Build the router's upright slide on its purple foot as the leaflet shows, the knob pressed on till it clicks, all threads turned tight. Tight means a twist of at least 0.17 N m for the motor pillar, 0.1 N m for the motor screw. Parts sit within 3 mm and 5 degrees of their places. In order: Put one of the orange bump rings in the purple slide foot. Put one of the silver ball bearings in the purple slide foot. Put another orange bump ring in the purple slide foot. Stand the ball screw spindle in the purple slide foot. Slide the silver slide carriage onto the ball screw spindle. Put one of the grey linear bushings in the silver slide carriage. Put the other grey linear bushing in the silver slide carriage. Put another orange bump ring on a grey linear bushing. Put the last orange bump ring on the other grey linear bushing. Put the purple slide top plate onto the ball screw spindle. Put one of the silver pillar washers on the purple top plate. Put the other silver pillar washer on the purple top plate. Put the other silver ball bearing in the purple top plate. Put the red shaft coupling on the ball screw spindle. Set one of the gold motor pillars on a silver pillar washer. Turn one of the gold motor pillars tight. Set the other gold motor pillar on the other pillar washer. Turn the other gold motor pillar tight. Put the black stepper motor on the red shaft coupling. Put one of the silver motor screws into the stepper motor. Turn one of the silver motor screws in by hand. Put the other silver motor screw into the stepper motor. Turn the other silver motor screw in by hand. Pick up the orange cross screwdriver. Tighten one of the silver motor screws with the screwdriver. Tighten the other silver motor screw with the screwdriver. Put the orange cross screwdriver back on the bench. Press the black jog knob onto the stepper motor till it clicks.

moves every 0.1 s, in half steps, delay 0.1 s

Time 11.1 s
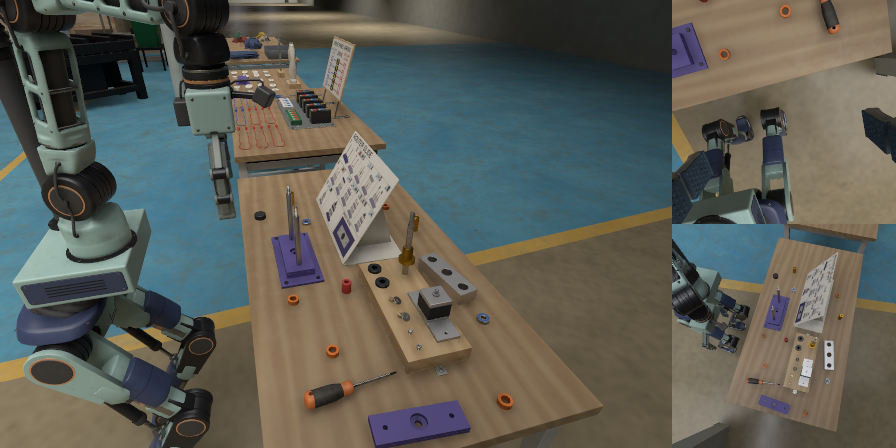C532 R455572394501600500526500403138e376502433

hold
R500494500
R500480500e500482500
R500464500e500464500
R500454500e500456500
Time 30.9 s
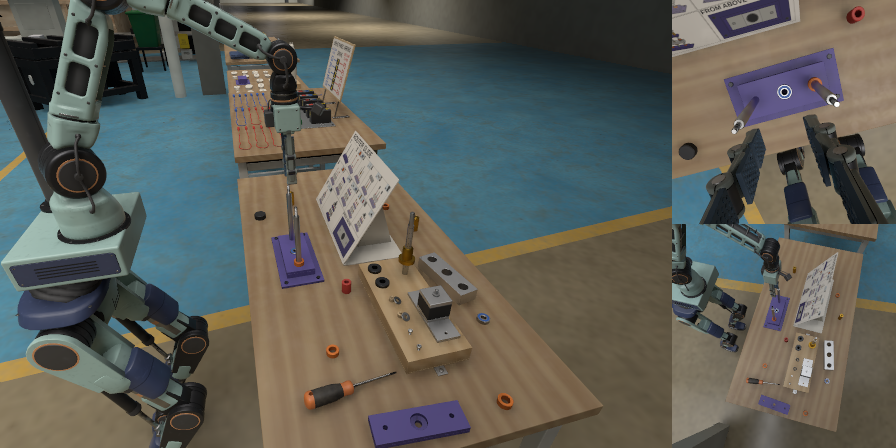C532 R473598480501600501524500403043e393496459

hold
hold
hold
hold
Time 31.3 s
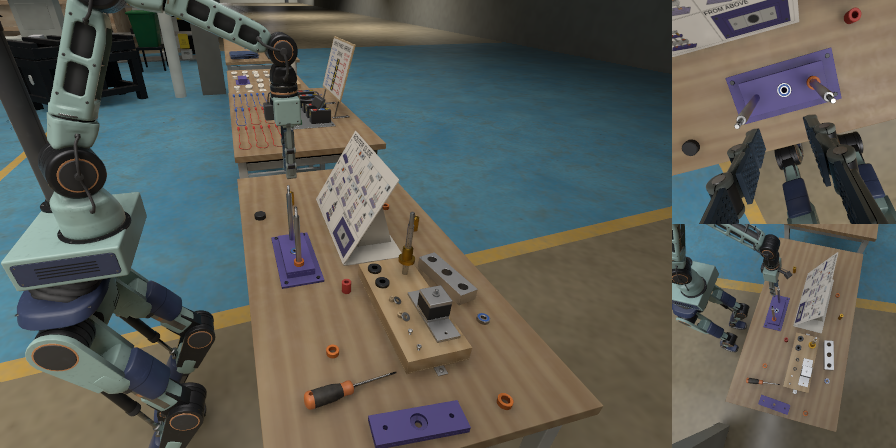C532 R473595480501600501524500403043e392496459

hold
B503501500
B513504500
B527508500
B541512500
B551515499
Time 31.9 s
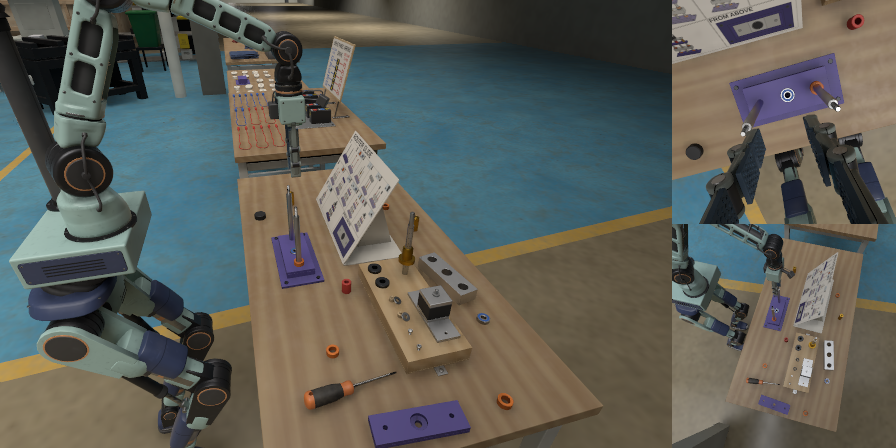C532 R475595482501600501524500403043e397496462

B556516499
B557516500
B554516500
R500500500 B547514500
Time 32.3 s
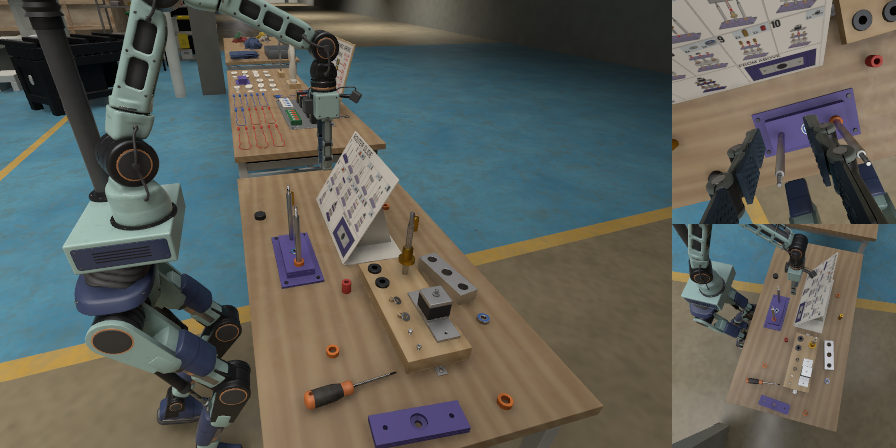C532 R498596496501600501524500403043e417496474

B537511500
B524507500
hold
hold
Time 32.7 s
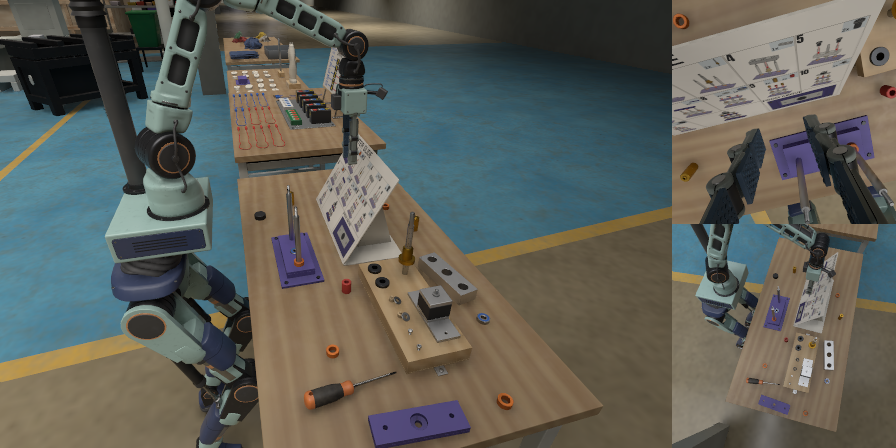C532 R514596505501600500524500403043e433496483

hold
hold
hold
hold
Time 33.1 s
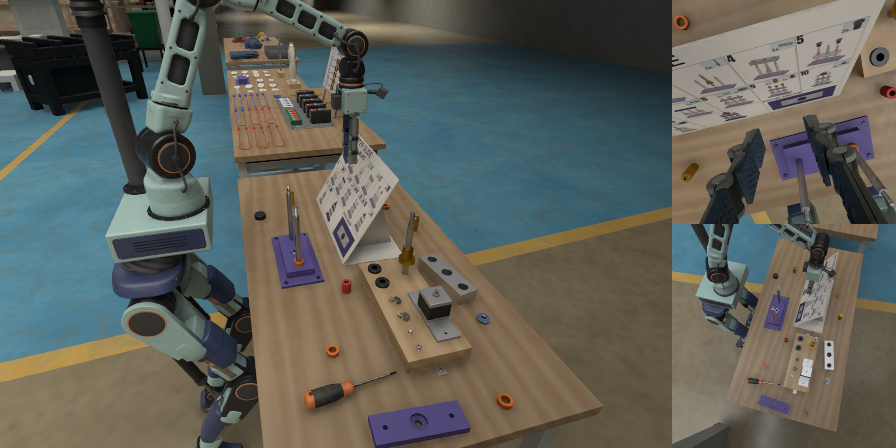C532 R513596505501600501524500403043e432496483

R510484503502492501500
R526468507504484500500
R552462513508470502500
R576468519512456502500
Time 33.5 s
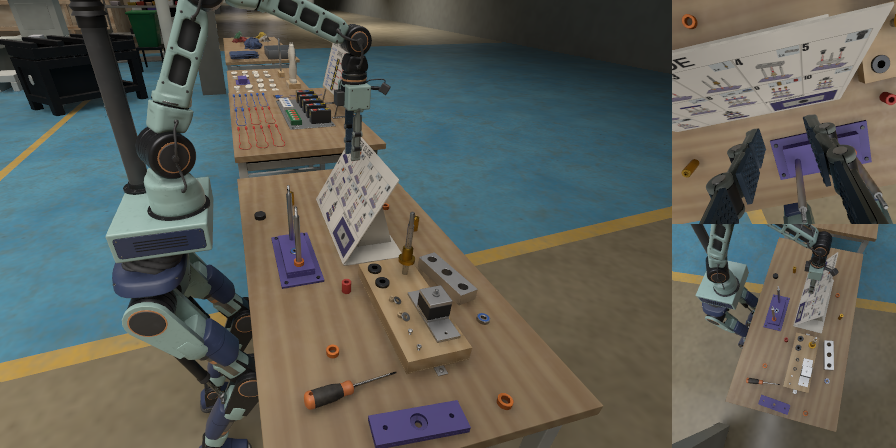C532 R516592505501600502530502405043e433496483

R594478525515446502500
R600486526517438498500
R598496529521432496500
R593508534523432492494
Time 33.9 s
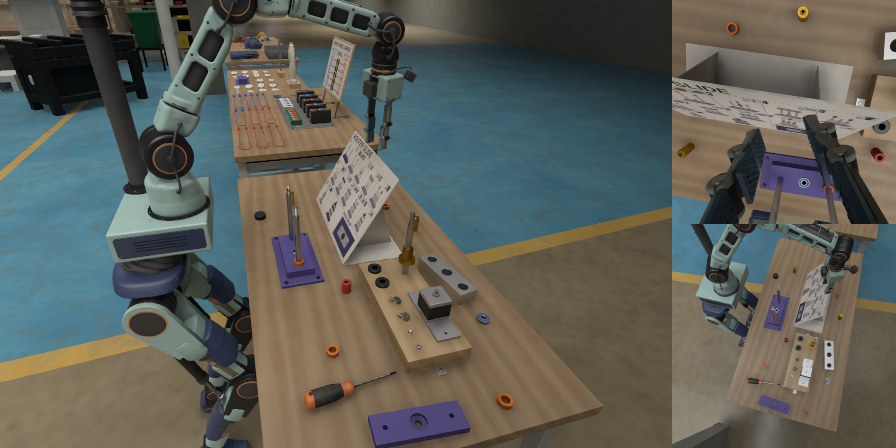C532 R534586510497599512564511424043e450505485

R580524537524436490500
R565540543522438489500
R551560549524436486500
R539576554525436484500
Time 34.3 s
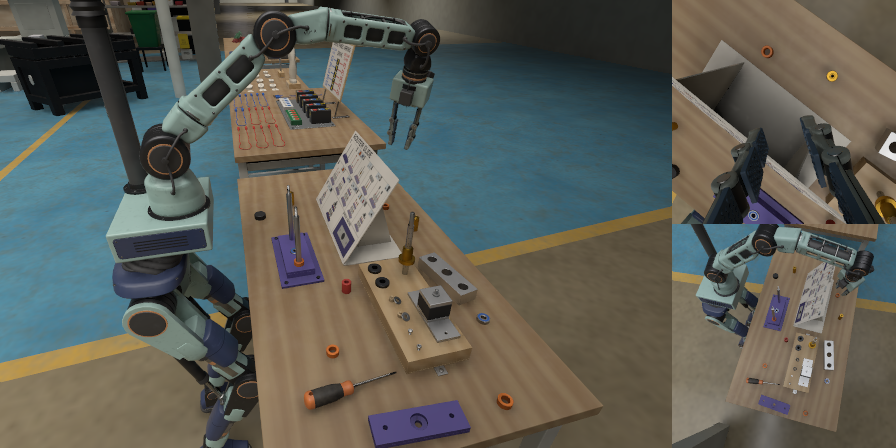C532 R551591518494597525593515465037e470521483

R523586554523440483500
R511590554521448482500
R499590552518460485500
R492594551514470487500
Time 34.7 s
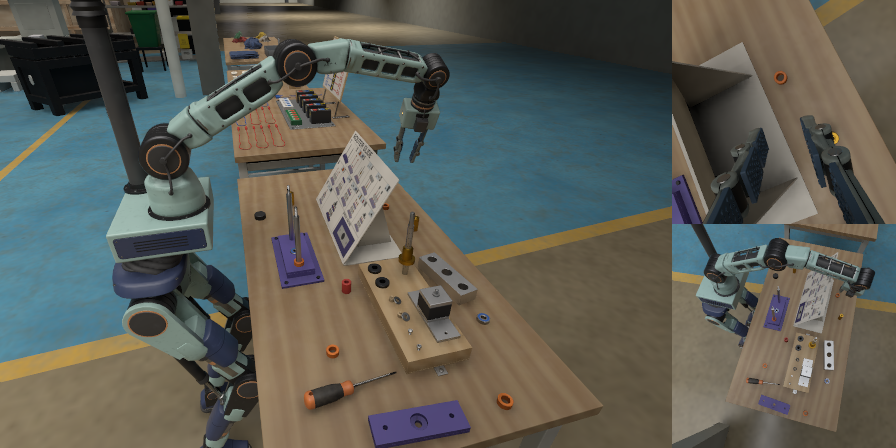C532 R557608529491593537599506511037e479534482

R489592549508484493500e509528521
R485592547
R484594549
R485594547
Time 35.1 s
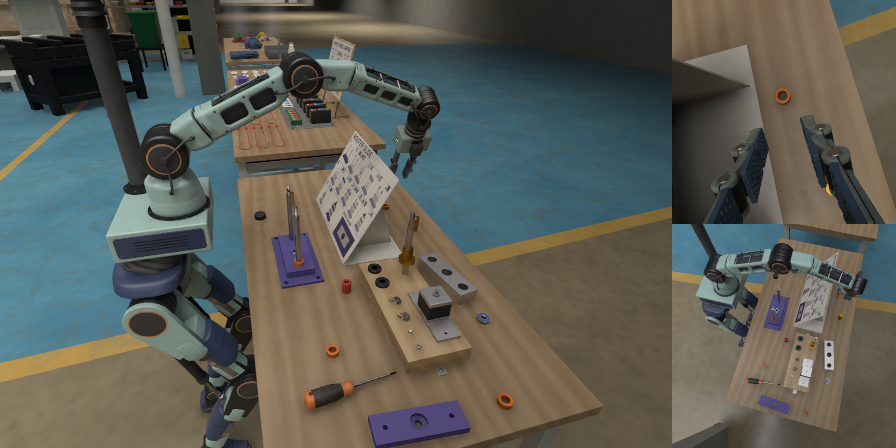C532 R555628539490590541597500525037e481541485

R486594545
R486590545
R490574538
R495550525
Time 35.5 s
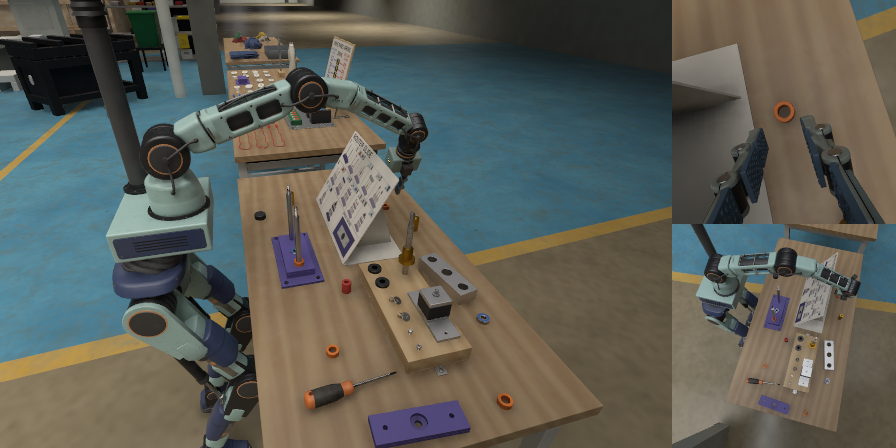C532 R552648549489590541597500525037e484552491

R495526513
R498508503
hold
hold
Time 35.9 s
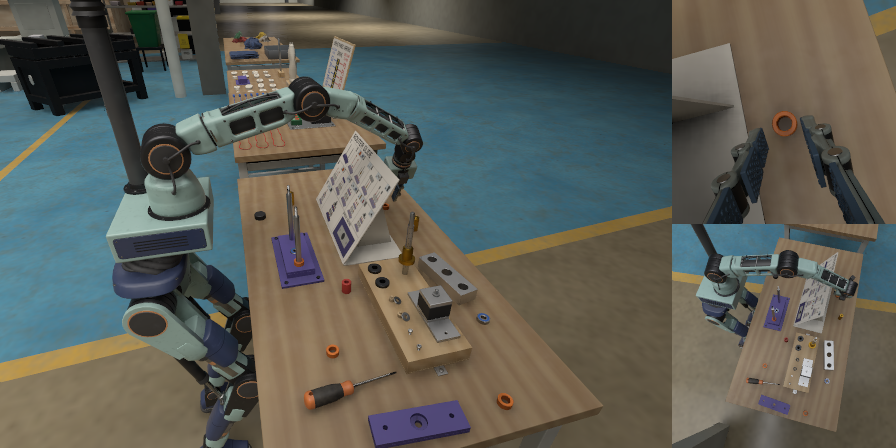C532 R551655553490591541597499525037e484556493

hold
hold
R498520508
R497540519498498499500
R495546522
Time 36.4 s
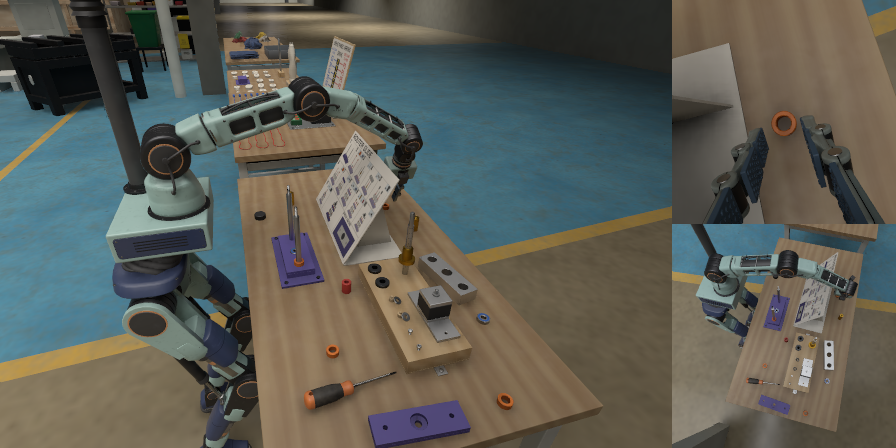C532 R551656553490590541597499525037e484557493

R496536516
R498520508
hold
hold
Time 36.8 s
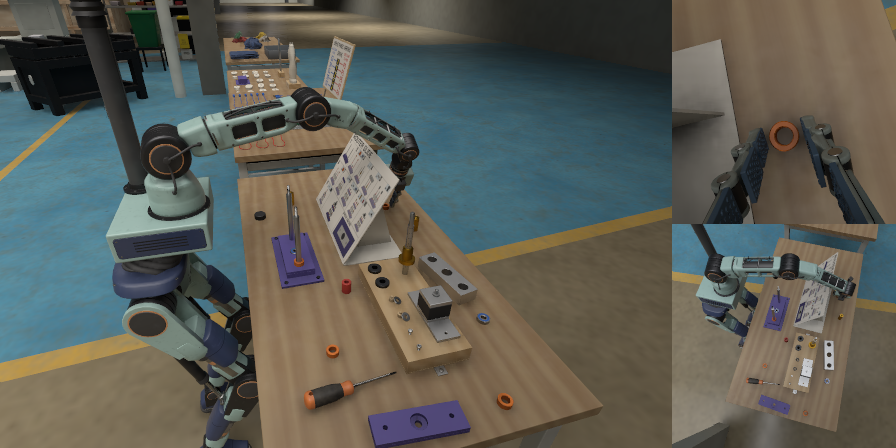C532 R550664557490591541597499526037e485563496

R500498500500500500479
hold
hold
hold
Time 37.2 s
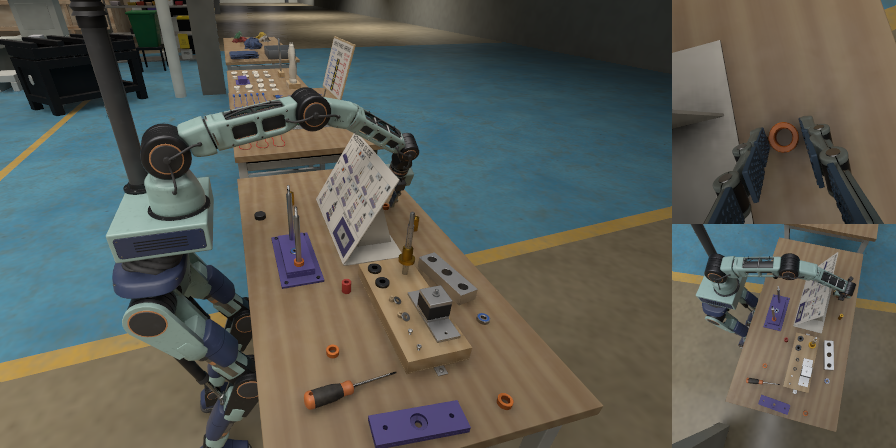C532 R550664557490591541597499526030e485563496

hold
hold
hold
hold
R500478500
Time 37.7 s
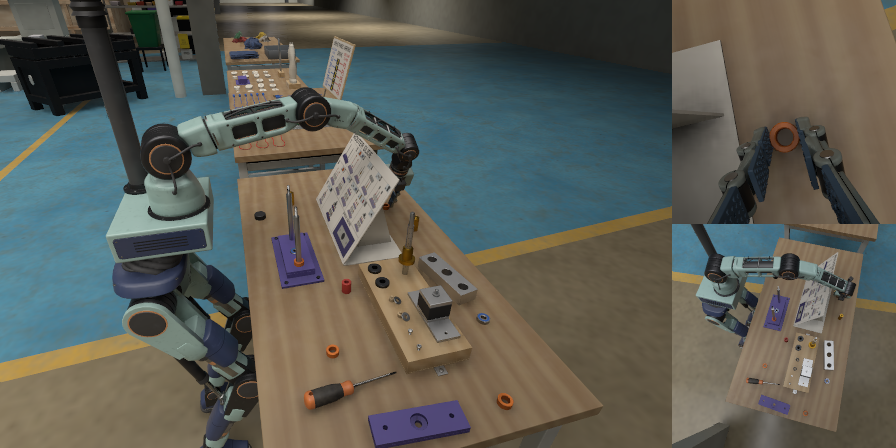C532 R550664557490591541597499526027e485563496

R500452500
R500424500
R500412500
R500420500
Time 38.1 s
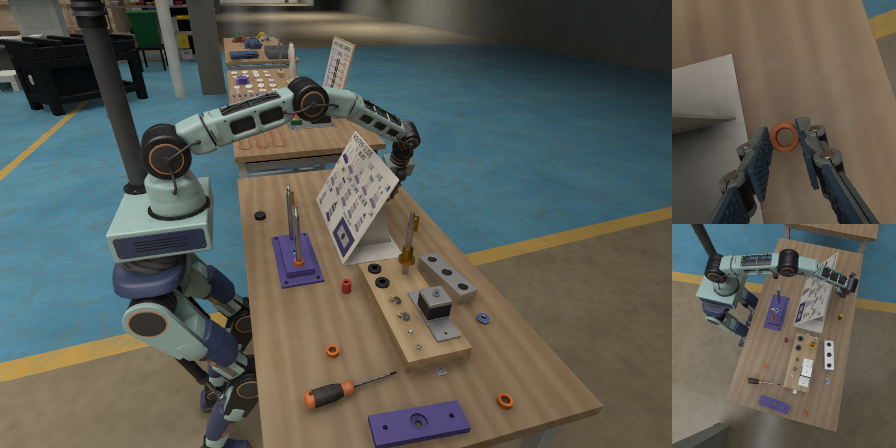C532 R550652557491591541597499525027e484556495

R498446499
R500472500
R500490500
hold
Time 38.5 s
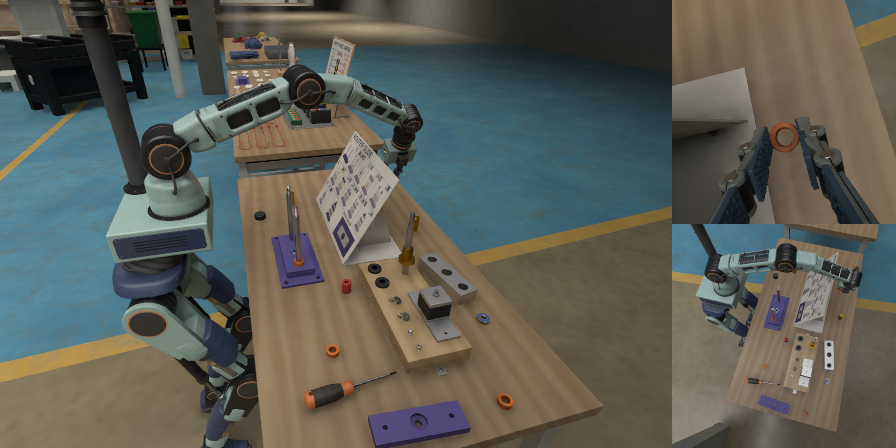C532 R550642557490591541597499525027e482549495

hold
hold
B499498500
B499494500
B500490500
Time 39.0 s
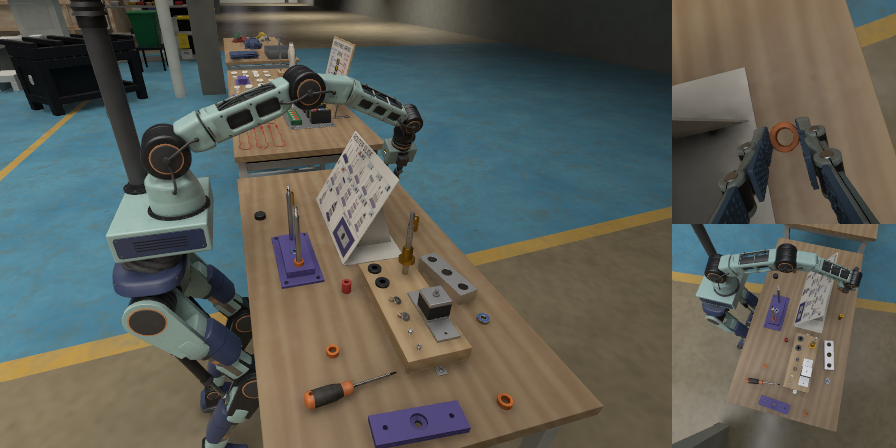C532 R550642557490591541597499526027e482549494

B500487500
B500483500
B500479500
B500475501
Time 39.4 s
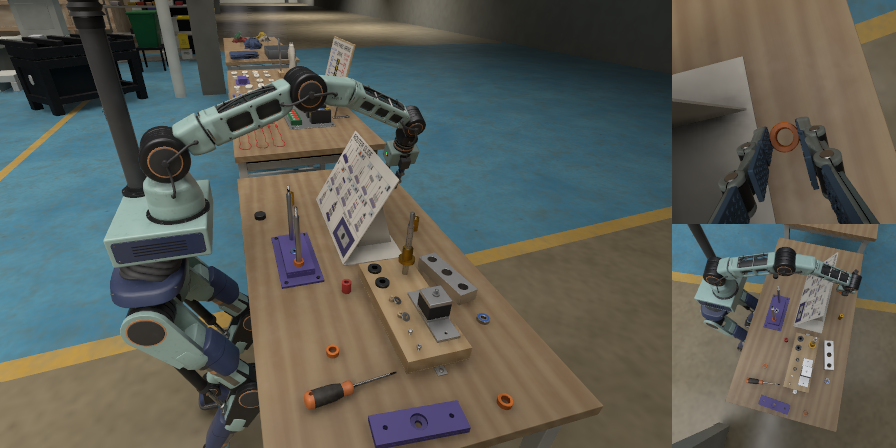C532 R551642551490591540597499526027e483549489

B500473501
B500470500
B500468500
B500466501
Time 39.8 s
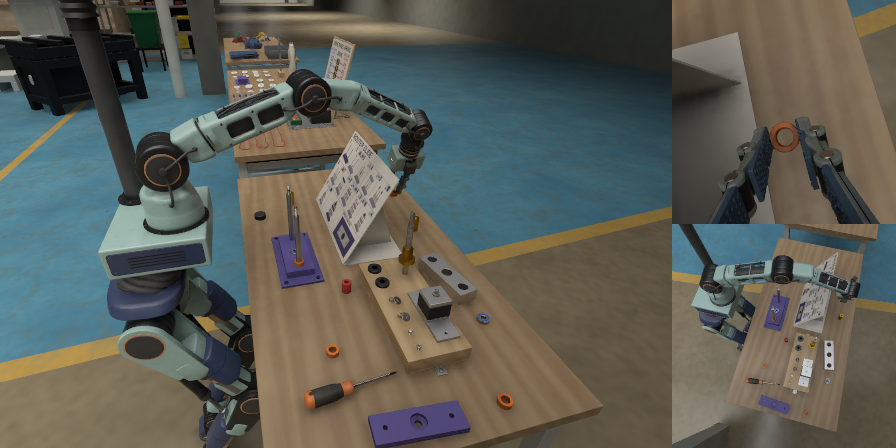C532 R554642540490591541597499526027e486549478

B500465501
B500463500
B500462500
B500461500
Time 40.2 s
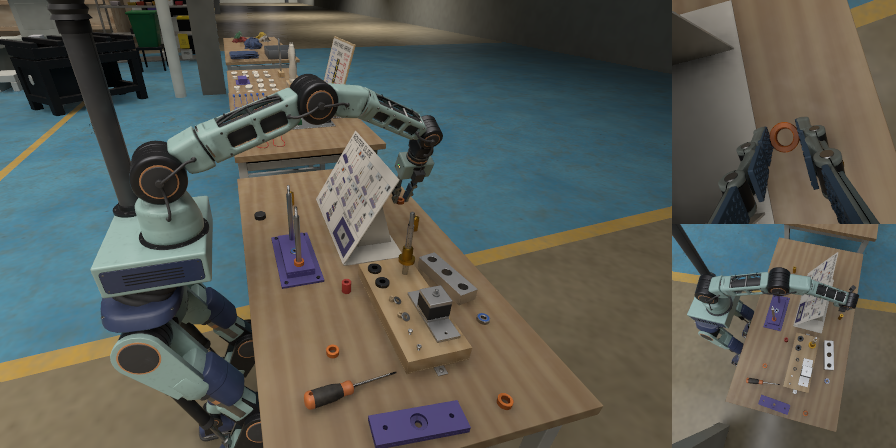C532 R558642526490591541597499526027e490549463

B500461501
B500462501
B500462501
B500463500
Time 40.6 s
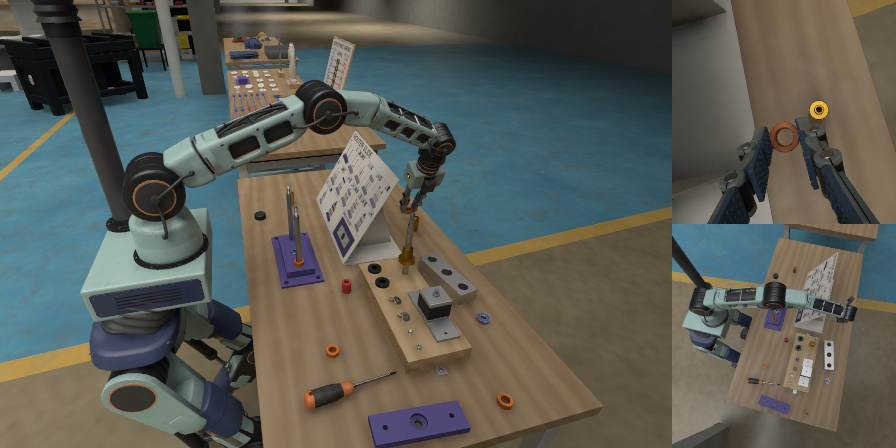C532 R562642510490591541597499526027e494549447

B500466500
B500467500
B500469501
B500472501
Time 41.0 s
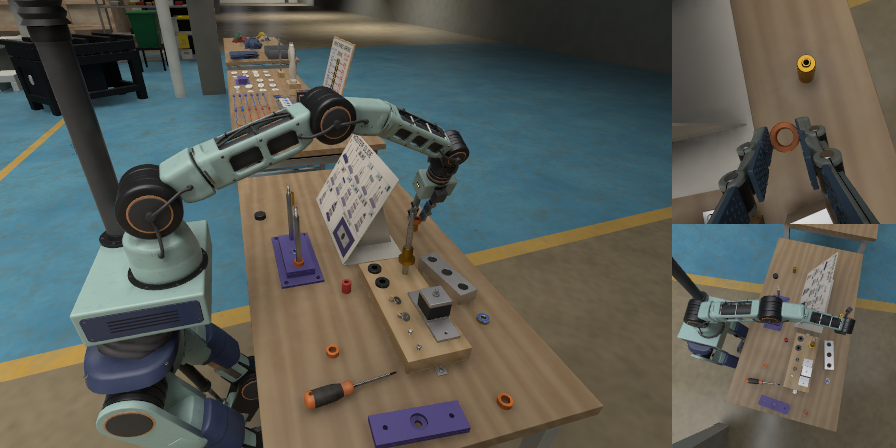C532 R566642495490591541597499526027e498549433

B500475500
B500479500
B500482500
B500485500
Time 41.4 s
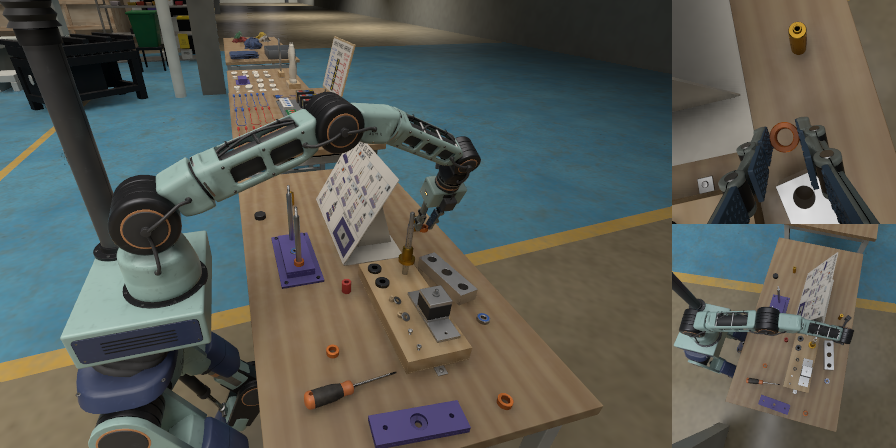C532 R569642485490591541597499526027e501549422

B500489500
B500494500
hold
hold
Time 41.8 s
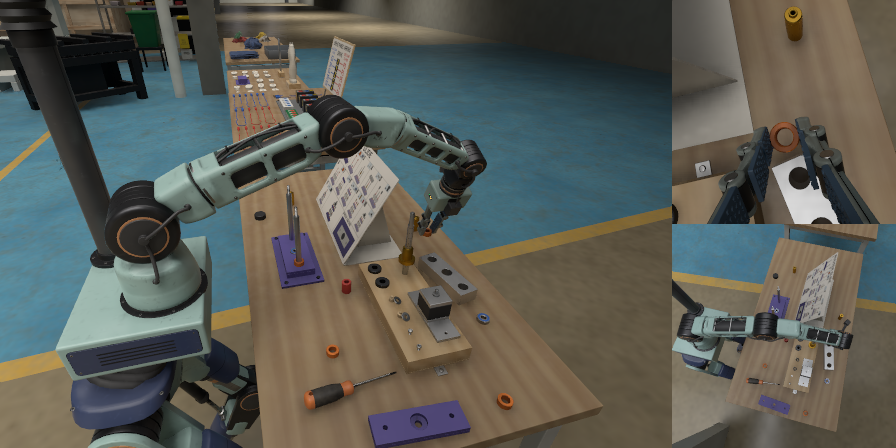C532 R570642480490591541597499526027e502549417

R503478490500502500500
R504452480498506499500
R502422467497512501500
R498408462497516501500
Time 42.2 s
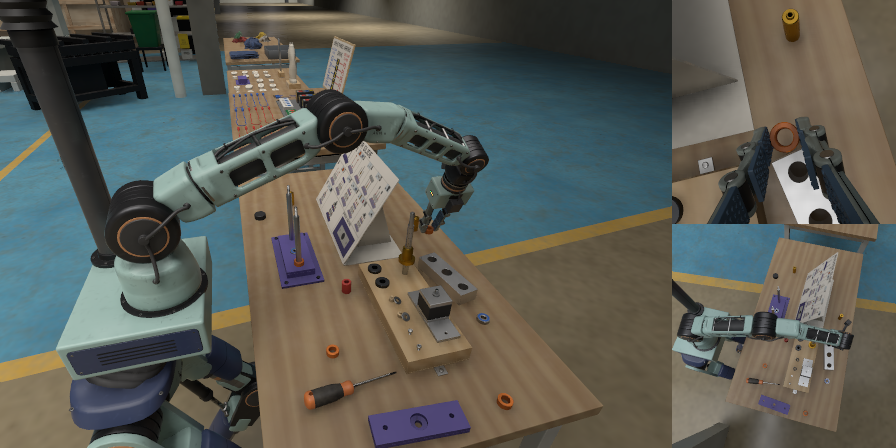C532 R571637478491591541597499524027e501545416

R492402461497516501500
R483402465496518503500
R472410473496520503500
R462420479497520501500
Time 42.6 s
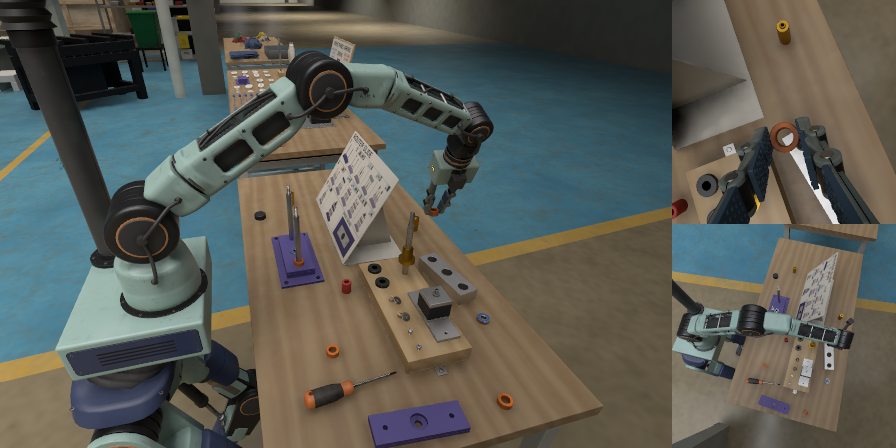C532 R569617470496592540599499511027e493528411

R450432486497518501500
R440440492497520501500
R430454502496520503500
R419462510497522501500
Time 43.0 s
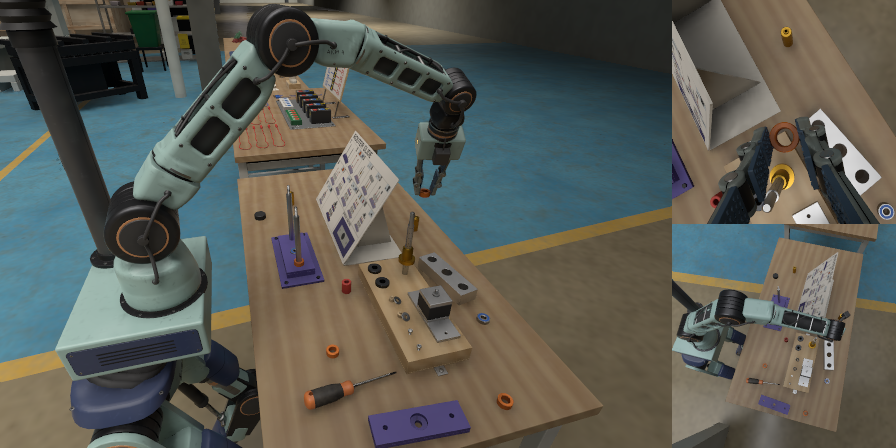C532 R559602467502592539600499496027e480512407

R411474517497524501500
R404484520497526501500
R401496525497526501500
R400504532498526499500
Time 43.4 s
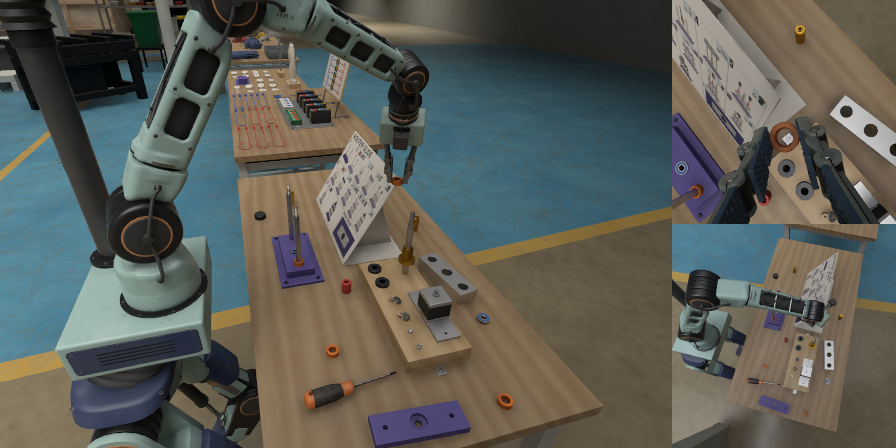C532 R540596470509593537597499478027e461499406

R401508534500526500500
R401512534500526500500
R401516534500526500500
R400516536502526501500
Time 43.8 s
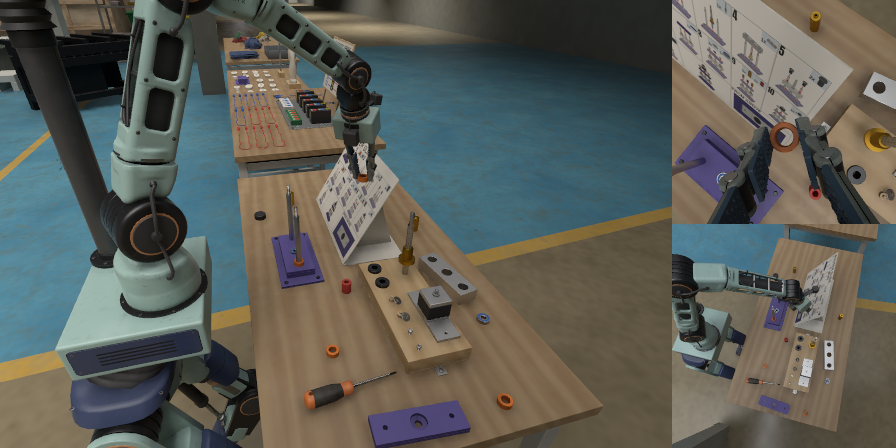C532 R518597478517592534591499459027e446493404

R400516536502526501500
R401518534503524499500
R401518534503522499500
R400518536503520502500
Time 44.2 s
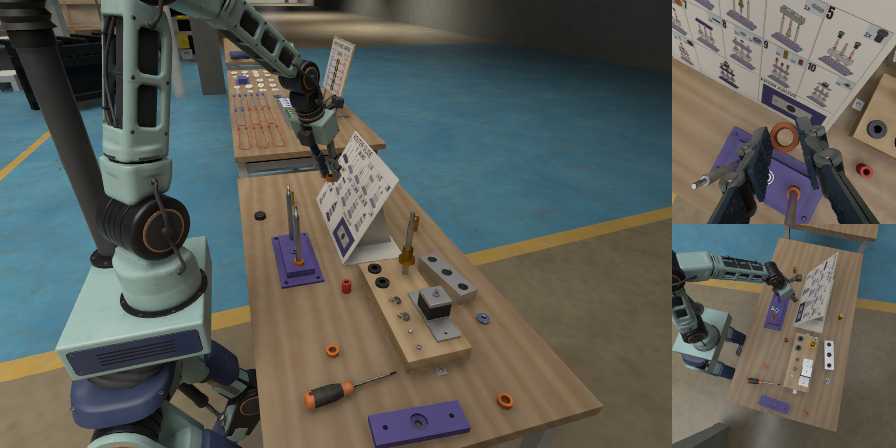C532 R497601486524592532582499442027e435491403

R403518535503518502500
R406520533503518499500
R423520528503514499500
R443518521502508501500
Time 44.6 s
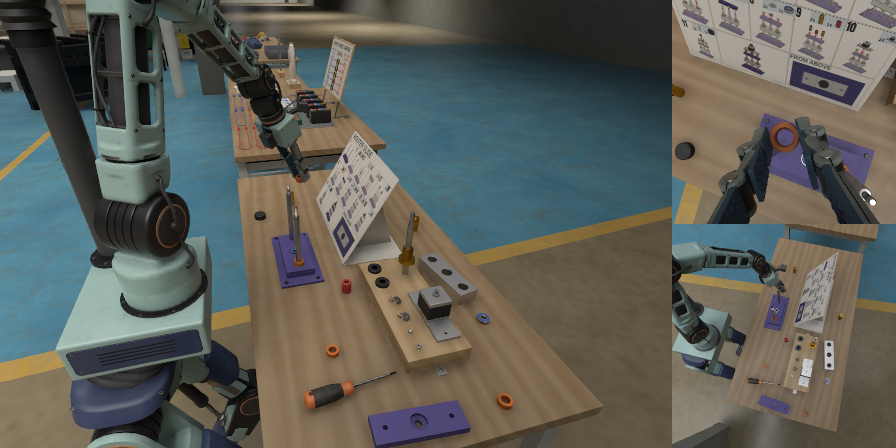C532 R476605493529591530573500432027e429491405

R472512510
R492504502
hold
hold
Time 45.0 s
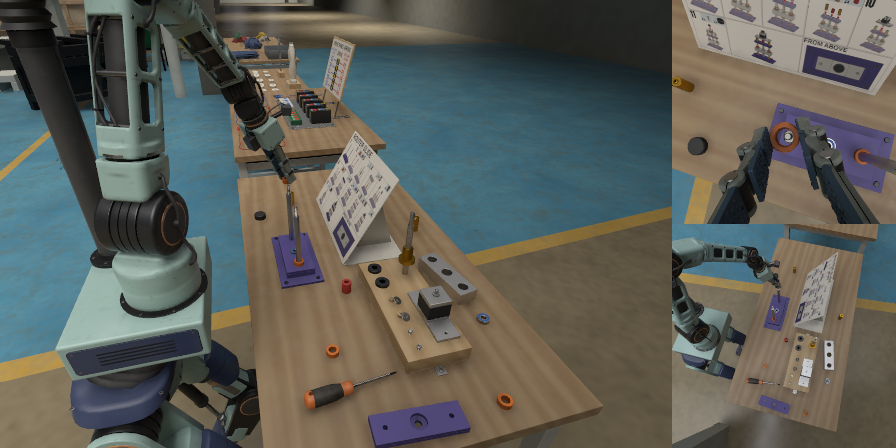C532 R468608496530591530570500429027e428491408

R503506499
R503516499
R503532499501502498500
R500542500e492508530
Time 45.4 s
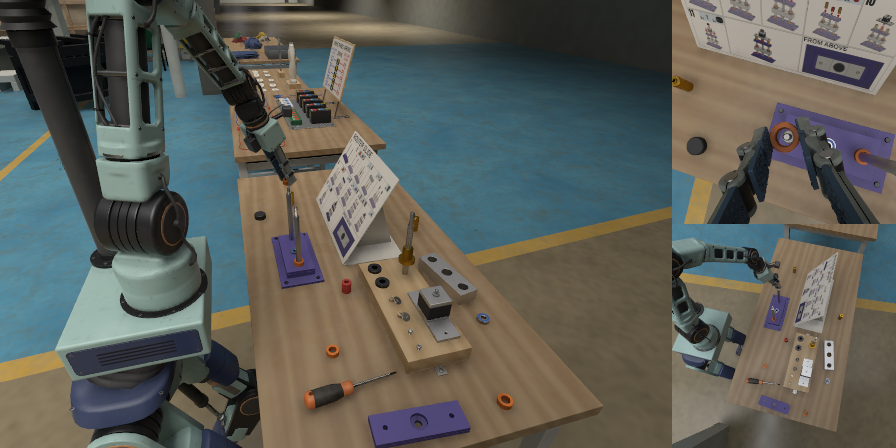C532 R468609496529591530570500429027e428492409

R500540500e492510530
R500534500
R500542500
R500558500
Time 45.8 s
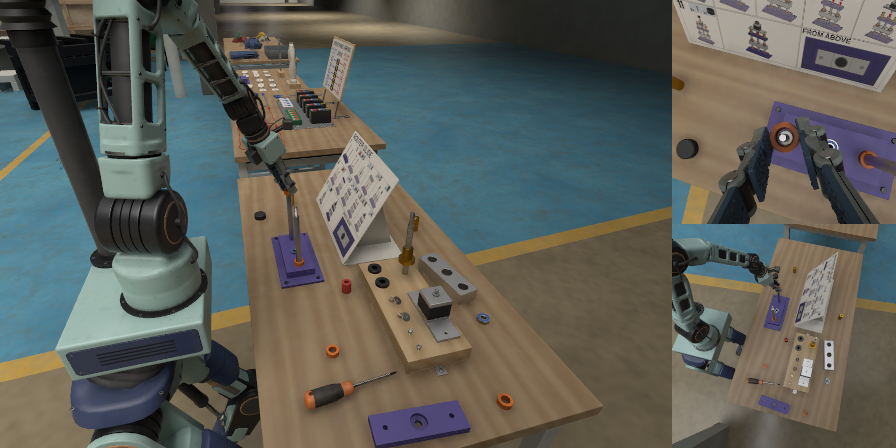C532 R468618496530591530570500428027e427494415

R500574500
R500584500
R500586500
R500586500
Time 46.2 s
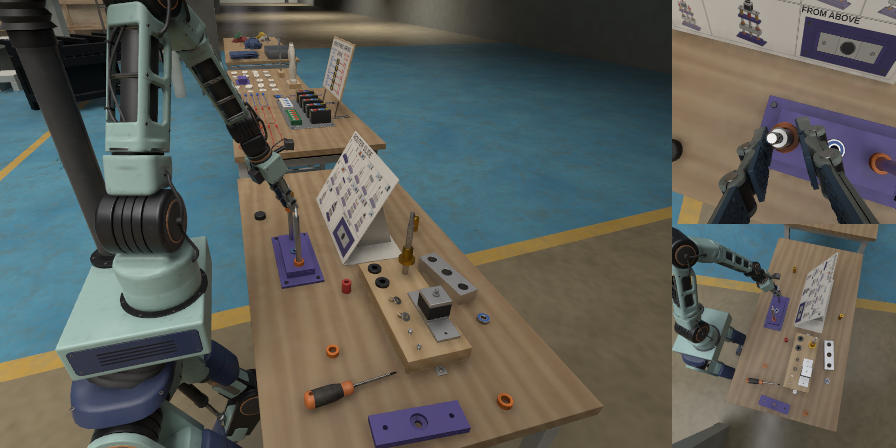C532 R468633496530591529570500428027e425499427

R502586501
R500580500
R500564500
R500542500
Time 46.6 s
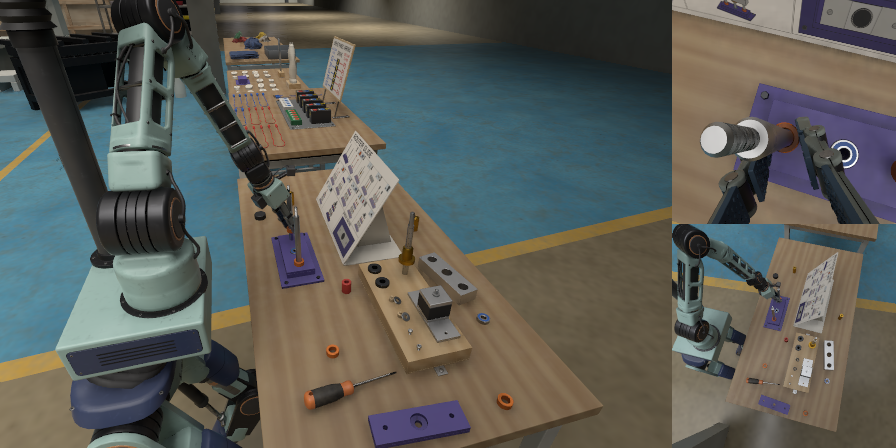C532 R468651497530591530570500428027e418511444

R500518500
R500506500
hold
hold
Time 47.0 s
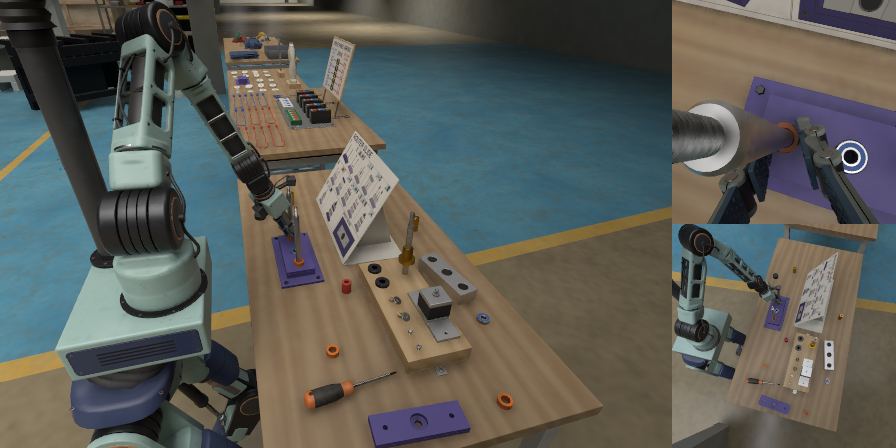C532 R468657497531590530570500429027e415516449

R500502500499500502513
hold
R500502500500500500500
hold
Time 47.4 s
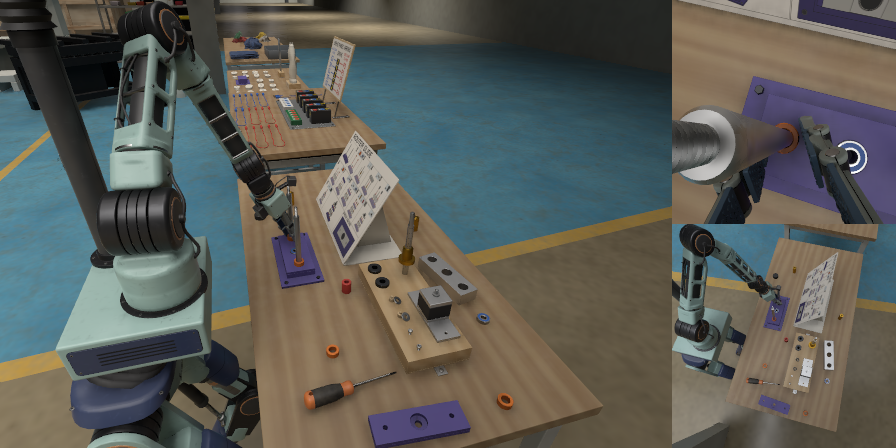C532 R468657497530591530570500428039e416516449

hold
hold
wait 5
R493478492
R485454485
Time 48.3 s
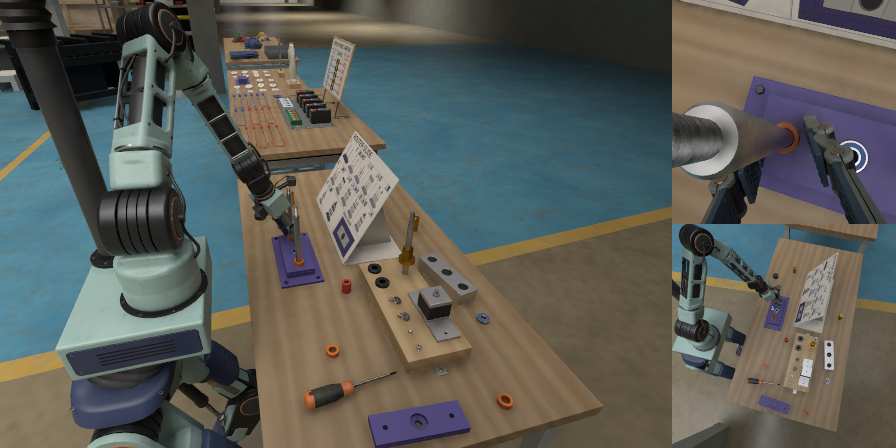C532 R468657497530591530570500428040e416516449

R480434478
R480424475
R479412472499500502500e530430400
R480404470e545432386
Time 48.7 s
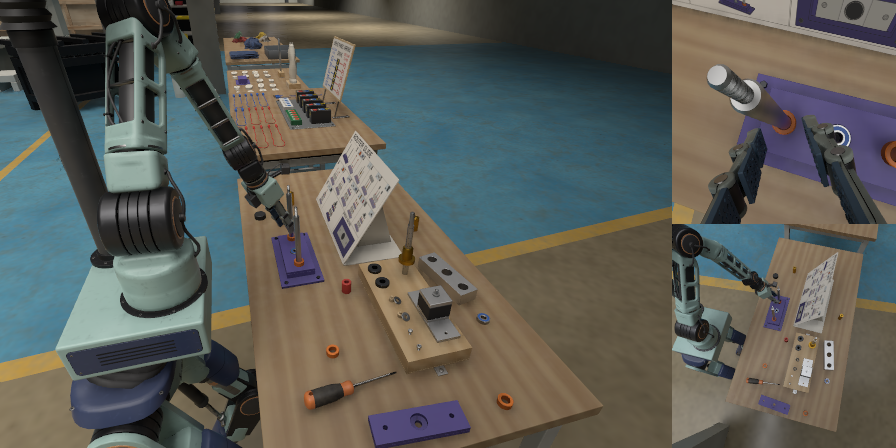C532 R464644492530590530570500429040e416505436

R487396470497500501500e547440378
R490404472e538456386
R496442482e528476429
R499480493e522492473
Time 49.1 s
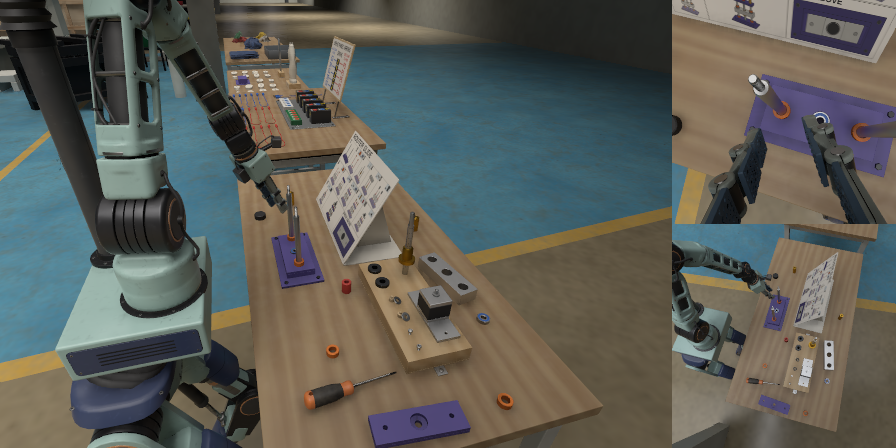C532 R461623486529591529570500429040e424492411

Re518500496
Re517500498
hold
Re520500497
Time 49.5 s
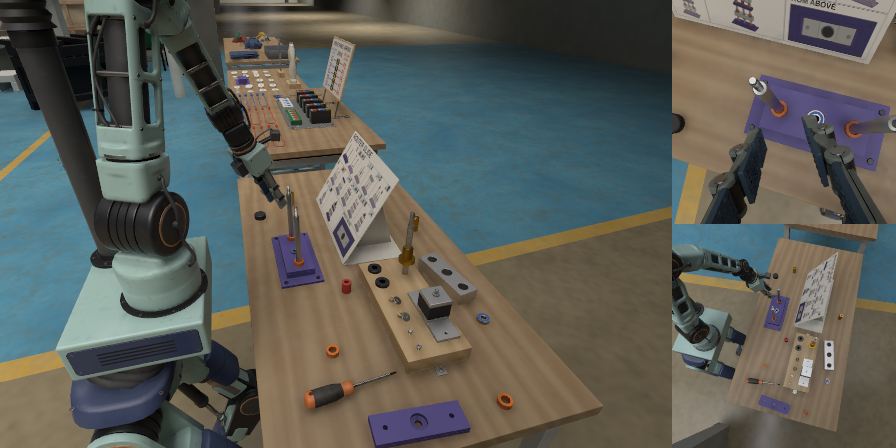C532 R461620485529591529570500428040e428491407

R499500502
Re523500496
Re523502496
Re524502495
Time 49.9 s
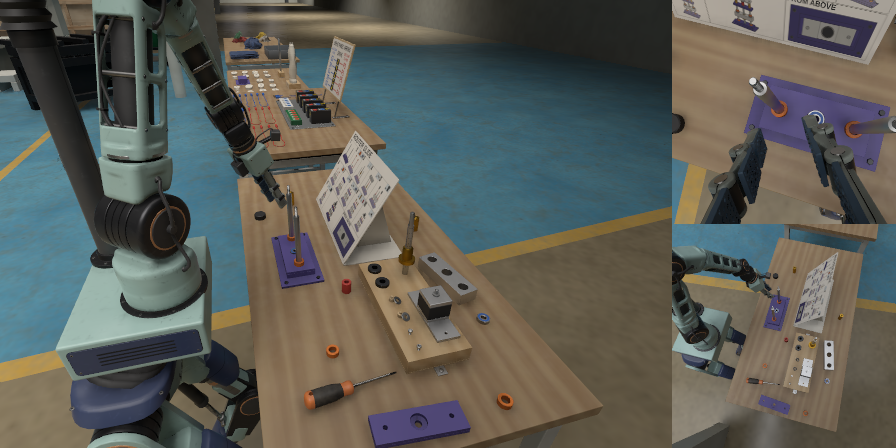C532 R461620485529591529570500428040e432491407

Re521502496
Re523502496
Re525502496
Re528504495
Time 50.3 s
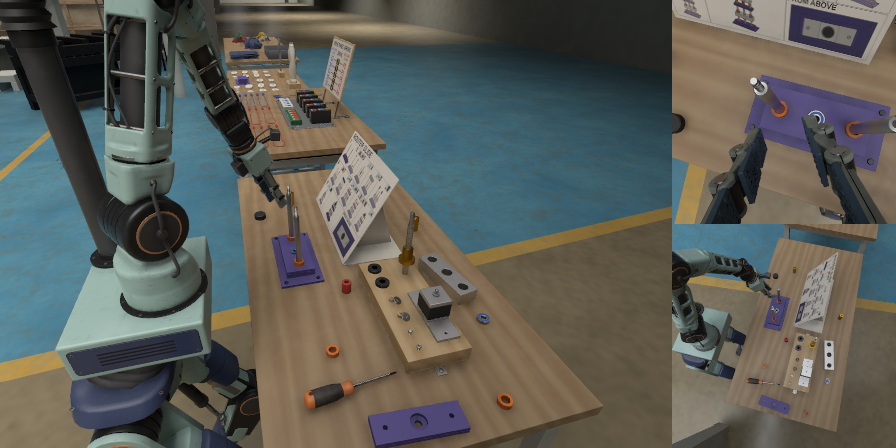C532 R461620485529591529570500428040e437492406

Re530504496
Re532506495
Re535508494
Re540510495
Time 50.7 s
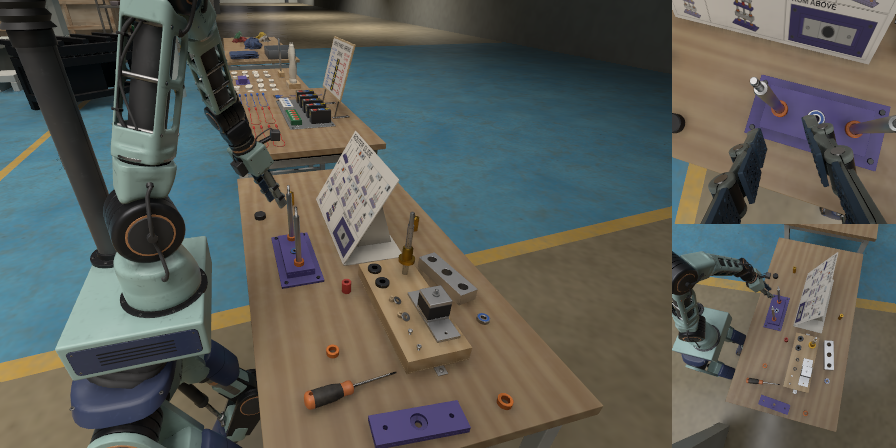C532 R461620485529591529570500428040e444493405

Re547512494
R501486498502500501506e531504481
R508456490e489486455
R511432481500500500500e451474436
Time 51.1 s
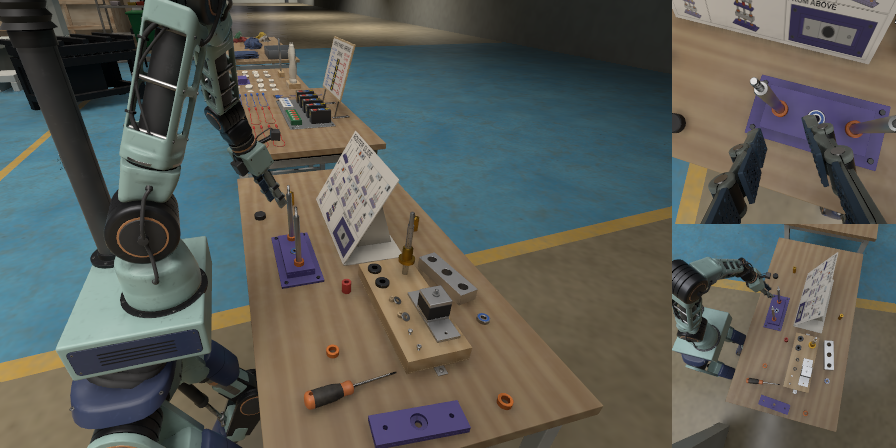C532 R461620485529591529570500428040e452495402

R519432483
R528442486497500501500
R540448490e486494463
R557452495e516502468
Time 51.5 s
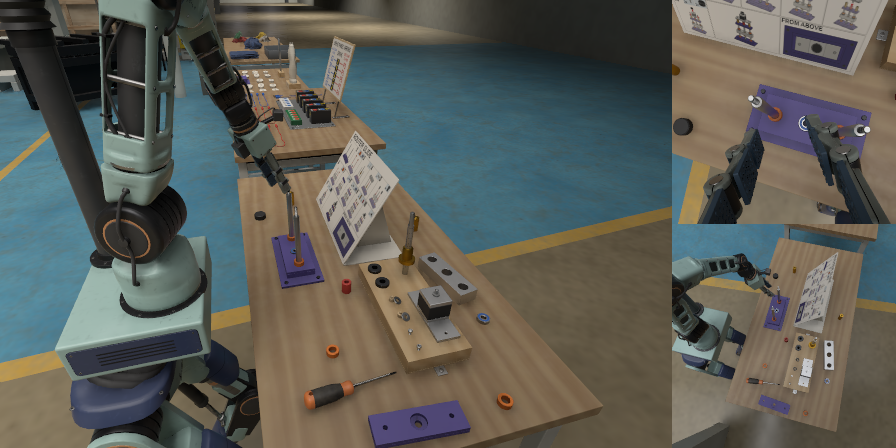C532 R465605481529591529570500428046e442490390

R575462501499500502500
R594476504
R603484504
R605486496498500499500
